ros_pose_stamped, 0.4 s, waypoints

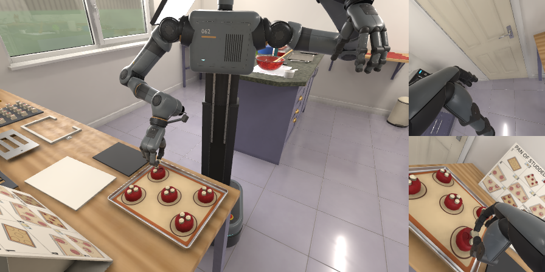R 485 -194 61, 0 1 -100, 97 -25 0, 2, tips 17 32 107, 25 56 109, 6 45 63, -13 42 57. L 440 358 445, 0 -2 -100, -97 -24 0, 96, tips 17 13 122, 29 -106 123, 6 -107 125, -18 -107 121. Base. Camera 1081 56 572, -84 -11 -53, -14 99 2
right_pose: {position: {x: 0.4846, y: -0.1942, z: 0.0613}, orientation: {x: -0.791, y: -0.611, z: -0.001, w: 0.002}}
right_gripper: {position: 0.0018}
right_thumb: {thumb_x: 0.0169, thumb_y: 0.0318, thumb_z: 0.1071}
right_index: {index_x: 0.0247, index_y: 0.0555, index_z: 0.1085}
right_middle: {middle_x: 0.0056, middle_y: 0.0448, middle_z: 0.0634}
right_ring: {ring_x: -0.0135, ring_y: 0.0421, ring_z: 0.0570}
left_pose: {position: {x: 0.4404, y: 0.3581, z: 0.4450}, orientation: {x: 0.788, y: -0.615, z: 0.004, w: 0.006}}
left_gripper: {position: 0.0960}
left_thumb: {thumb_x: 0.0169, thumb_y: 0.0127, thumb_z: 0.1220}
left_index: {index_x: 0.0291, index_y: -0.1060, index_z: 0.1235}
left_middle: {middle_x: 0.0056, middle_y: -0.1069, middle_z: 0.1246}
left_ring: {ring_x: -0.0180, ring_y: -0.1070, ring_z: 0.1210}
base: {forward: 0.0000, left: 0.0000, turn_left: 0.000}

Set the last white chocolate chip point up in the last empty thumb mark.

right_pose: {position: {x: 0.4906, y: -0.1834, z: 0.0513}, orientation: {x: -0.791, y: -0.611, z: -0.003, w: 0.002}}
right_gripper: {position: 0.0000}
right_thumb: {thumb_x: 0.0182, thumb_y: 0.0366, thumb_z: 0.1049}
right_index: {index_x: 0.0248, index_y: 0.0513, index_z: 0.1056}
right_middle: {middle_x: 0.0056, middle_y: 0.0448, middle_z: 0.0633}
right_ring: {ring_x: -0.0134, ring_y: 0.0421, ring_z: 0.0569}
left_pose: {position: {x: 0.4398, y: 0.3576, z: 0.4452}, orientation: {x: 0.788, y: -0.615, z: 0.004, w: 0.006}}
